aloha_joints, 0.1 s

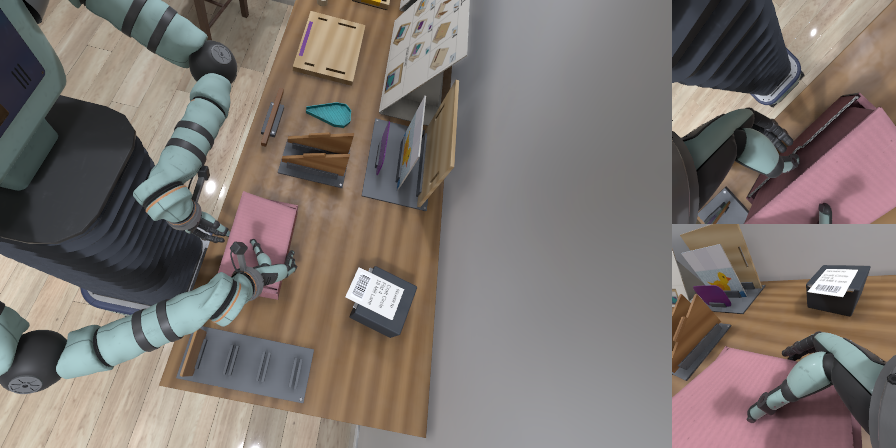R joints 31 25 -30 86 76 -65 70, 499 -46 78, -25 76 -60, 94 4 -35, 78, tips 18 -9 104, 18 83 106, 3 81 106. L joints 62 15 -78 99 82 -110 -48, 383 -33 75, 77 3 -64, 64 2 77, 14, tips 13 -28 103, 18 -55 105, 3 -54 105. Torso joints 312. Base. Camera 578 -283 840, 6 40 -91, 97 19 14
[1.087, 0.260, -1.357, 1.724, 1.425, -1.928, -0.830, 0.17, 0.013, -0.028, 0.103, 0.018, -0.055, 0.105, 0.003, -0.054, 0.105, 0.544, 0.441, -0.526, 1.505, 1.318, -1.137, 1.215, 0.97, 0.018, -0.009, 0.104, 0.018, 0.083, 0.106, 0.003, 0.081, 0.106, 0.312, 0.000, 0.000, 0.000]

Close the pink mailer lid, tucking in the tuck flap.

[1.103, 0.264, -1.365, 1.772, 1.458, -1.962, -0.774, 0.30, 0.012, -0.017, 0.105, 0.018, -0.054, 0.105, 0.003, -0.054, 0.105, 0.468, 0.426, -0.515, 1.550, 1.197, -0.998, 1.095, 0.78, 0.013, 0.003, 0.106, 0.018, 0.079, 0.107, 0.003, 0.079, 0.106, 0.312, 0.000, 0.000, 0.000]
